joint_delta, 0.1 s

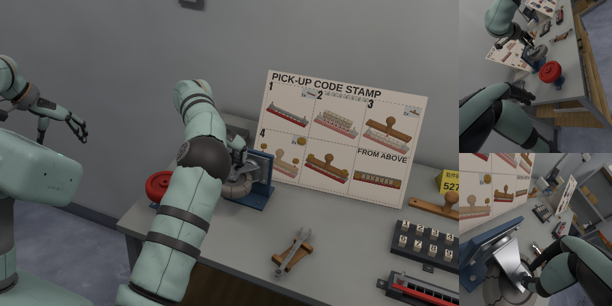R joints 142 34 -127 61 154 -120 162, 641 -167 997, 0 0 -100, 9 -100 0, 4, tips 13 27 104, 14 50 104, 5 36 62. L joints -14 130 54 107 152 -66 9, 480 201 1056, -1 0 -100, -64 76 0, 81, tips 13 10 103, 18 -89 104, 3 -90 105. Torso joints 124. Base. Camera -156 -493 1682, 74 31 -60, 41 -91 3

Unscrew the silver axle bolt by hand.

R500501500501499501500506t499497501i499505501m500500500 Lt500500500i500500500 B500500500
